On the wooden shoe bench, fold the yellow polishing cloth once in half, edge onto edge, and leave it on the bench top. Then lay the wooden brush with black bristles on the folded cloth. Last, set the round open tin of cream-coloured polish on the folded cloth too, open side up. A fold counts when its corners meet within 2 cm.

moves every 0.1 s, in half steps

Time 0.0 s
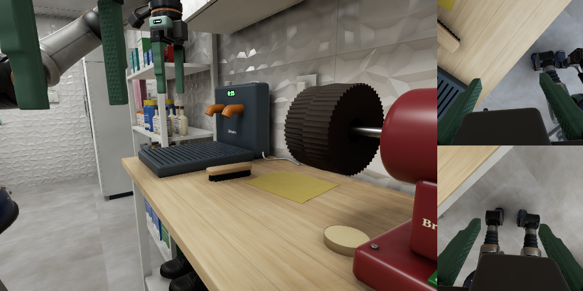C511 R470501305500600500472500404080e427453249 L473499392499600501473500404080e417450434

hold
L502500502
L507498509498500498500
L516496522495498493500
L526496537493496489500
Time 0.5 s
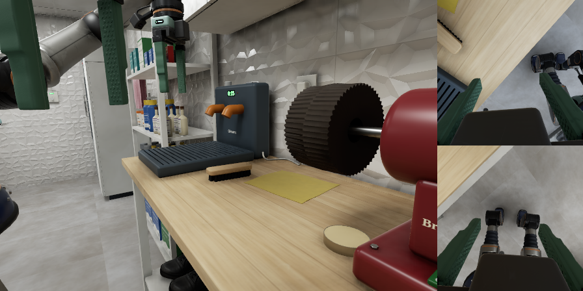C511 R470501305500600500472500404080e427453249 L475498394501600499473499404080e417452436

L537498550491496487500
L543500563490496485500
L548508576490496483500
L551518582490496483500
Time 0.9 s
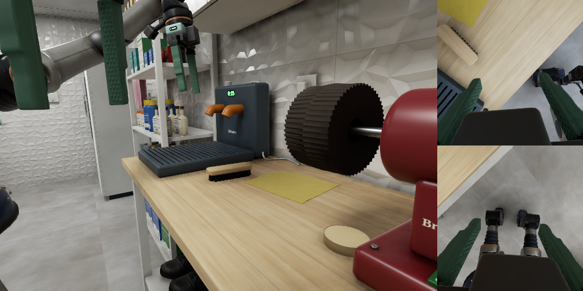C511 R470501305500600500472500404080e427453249 L483498408513599492476495403080e415463442

L556532581490496485500
L556546575491498487500
L557558567493500489500e531592507
L561570551495504493500e541598494
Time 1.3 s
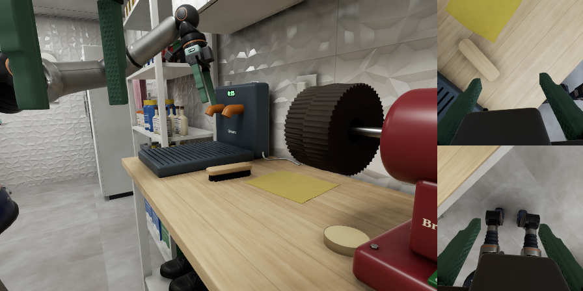C511 R470501305500600500472500404080e427453249 L495507424523596484476490403080e419482446

L565576529496508496500e554590484
L565576509500512498500e557576472
L564570487504516498500e567564461
L563564473506520501500
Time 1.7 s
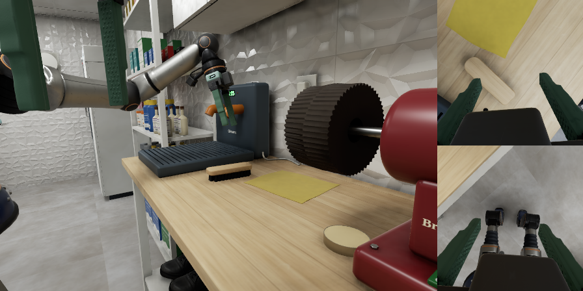C511 R470501305500600500472500404080e427453249 L507522427523595481469489406080e432499441

L561554460508520501500
L555540454510520501500
L547526453512520501500
L541516454512518499500
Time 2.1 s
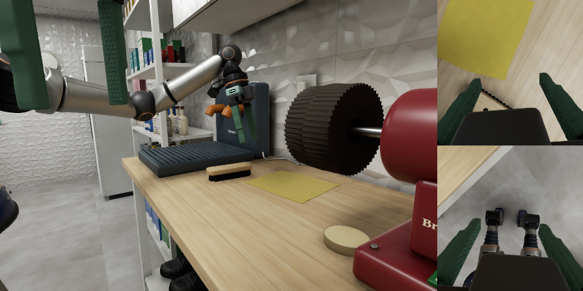C511 R470501305500600500472500404080e427453249 L520532419519597483455493411080e446505430

L532508461510516499500
L523504470508512499500
L516502480506508499500
L509500491
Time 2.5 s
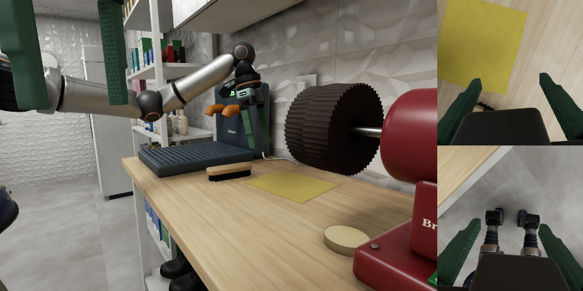C511 R470501305500600500472500404080e427453249 L527534411517598489445500417080e452505423

hold
hold
hold
L510520505500500500465
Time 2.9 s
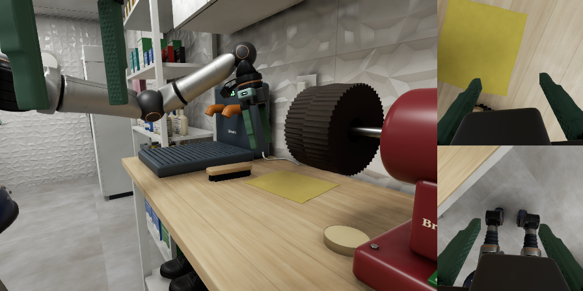C511 R470501305500600500472500404080e427453249 L527534411518598489445500417080e452505423

L523542509
L535564512500500502500
L539572512
L529572511
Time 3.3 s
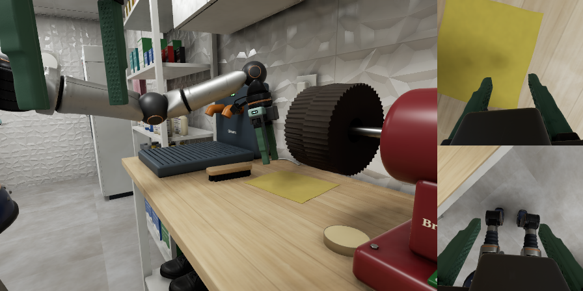C511 R470501305500600500472500404080e427453249 L534548414517598488445499417045e455507419

L517566508
L510556505
L504542500
L502524500
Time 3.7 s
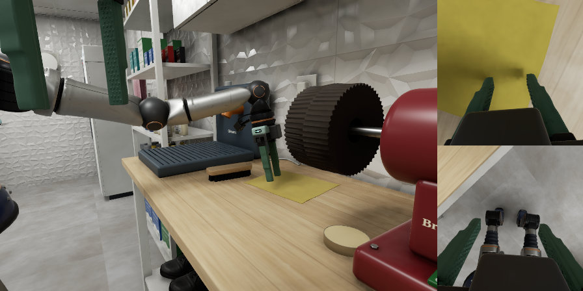C511 R470501305500600500472500404080e427453249 L536558414517598488444500417045e456510416

L500508500
hold
hold
hold
L502504500
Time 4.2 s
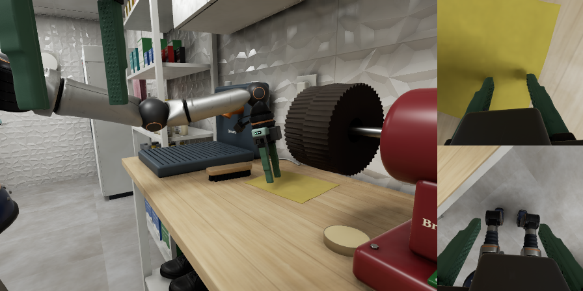C511 R470501305500600500472500404080e427453249 L536559414517598488445500417045e455511416

L502508498
L502510498
L502510498
L502510498
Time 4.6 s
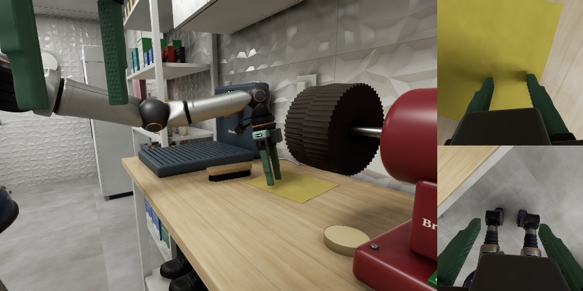C511 R470501305500600500472500404080e427453249 L536561414517598488445500417045e456511416

L502510498
L500510500
L500510500
L500510500
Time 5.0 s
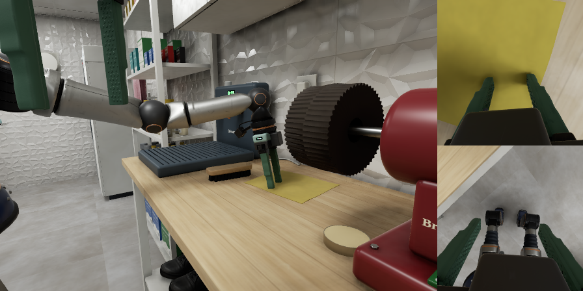C511 R470501305500600500472500404080e427453249 L537563414517598488445500417045e456512415

L500500500
hold
hold
hold
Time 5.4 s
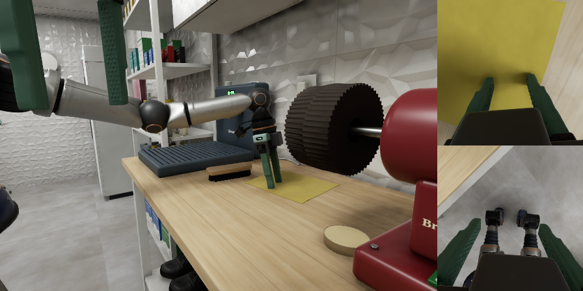C511 R470501305500600500472500404080e427453249 L537563414517598488445500417045e456512415

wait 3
L498502498
L487502489
L474502479
L463502474
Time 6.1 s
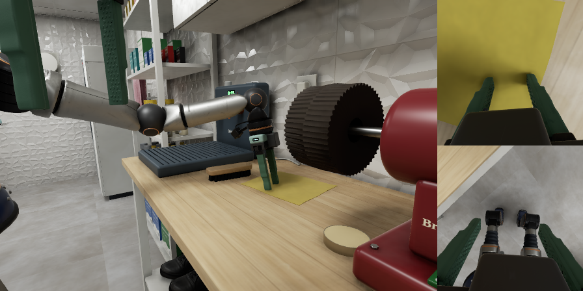C511 R470501305500600500472500404080e427453249 L533563411517598489445500417045e453514418

L455500467500498500500
L448500460
L444500458
L441500455
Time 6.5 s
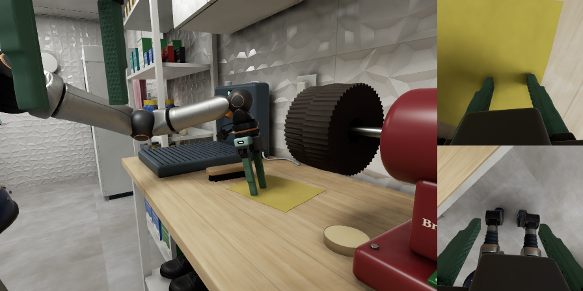C511 R470501305500600500472500404080e427453249 L522563402518598489445500416045e445518425

L441500453
L443500455500498502500
L442500457
L446502460
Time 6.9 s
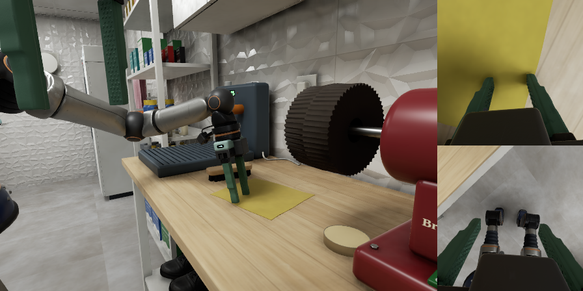C511 R470501305500600500472500404080e427453249 L509563392517598489446500416045e438519430

L454500465
L459500467
L467500474
L481500486
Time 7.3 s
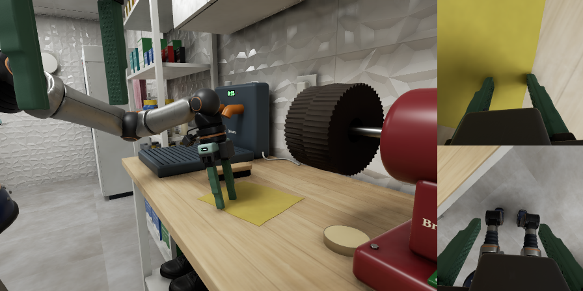C511 R470501305500600500472500404080e427453249 L501563386517598489446500416045e434519433

L494500495500498500500
hold
hold
L500480500500504502525
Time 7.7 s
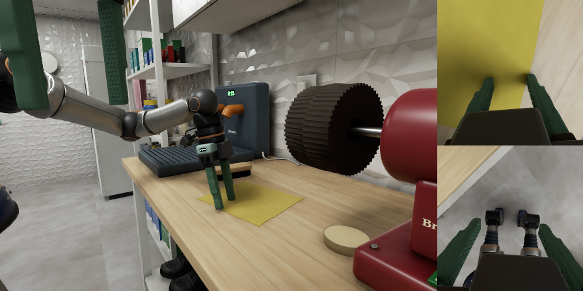C511 R470501305500600500472500404080e427453249 L501562385517598489447500415046e434519433

L506460503502508504500
L531456513507518509500
L558468522511528513500
L582482527510532515500
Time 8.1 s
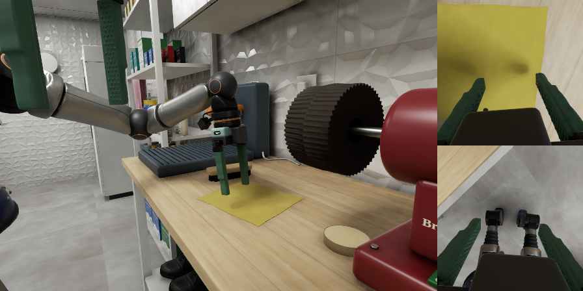C511 R470501305500600500472500404080e427453249 L510554389508599492434499425070e443518427

L589496530511532513500
L581506529511528511500
L566516525509522509500
L539530514506512505500
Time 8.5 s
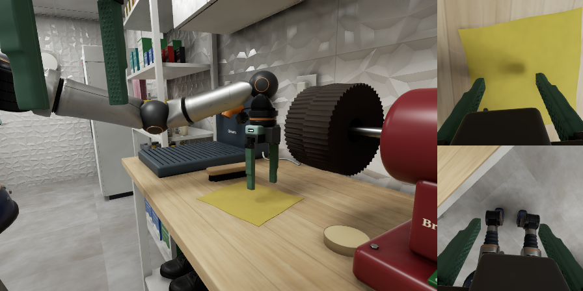C511 R470501305500600500472500404080e427453249 L524555395498600497422497437070e458512412

L517538508
L506526505
L502510500
hold
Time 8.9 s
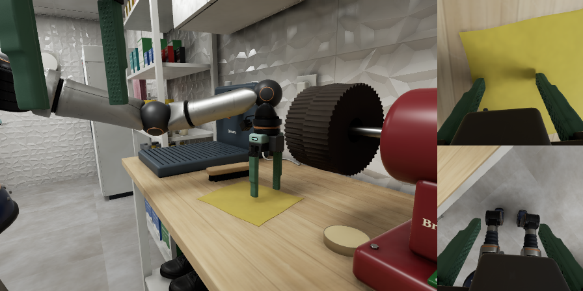C511 R470501305500600500472500404080e427453249 L526560395498600498421497439070e459512410

hold
L507502511500496500500
L516502520500490500500
L520502522500488500500
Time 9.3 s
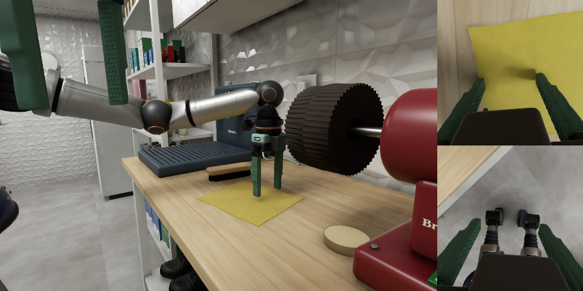C511 R470501305500600500472500404080e427453249 L529561398498600498424497435070e459512409

L516502520500490500500
L509502513
L504500504500498498500
hold
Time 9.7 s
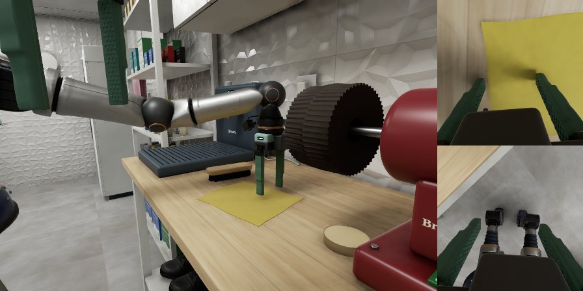C511 R470501305500600500472500404080e427453249 L530561400498600498427497432070e461510408

hold
hold
L502504500
L502508500
L502510500
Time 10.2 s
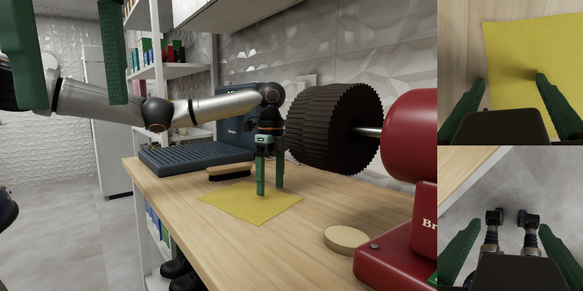C511 R470501305500600500472500404080e427453249 L530562401499600498427498432070e461510408

L500510502
L500508502
L502508502
L500500500
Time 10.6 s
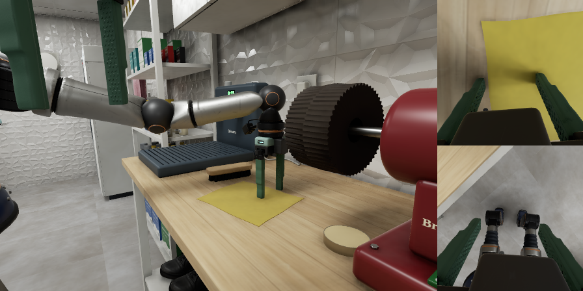C511 R470501305500600500472500404080e427453249 L530563401499600498427498432069e461511407

hold
hold
hold
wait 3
L502502500
